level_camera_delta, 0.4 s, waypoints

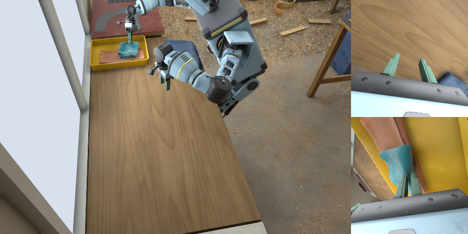R -318 1130 1690, -4 79 -62, 7 62 78, 9. L -55 984 1087, 0 100 1, -50 -1 87, 50. Base. Camera 1198, 0 75 66, 100 0 0

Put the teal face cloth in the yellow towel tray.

R500490498505499500495 L500500500 B500500500
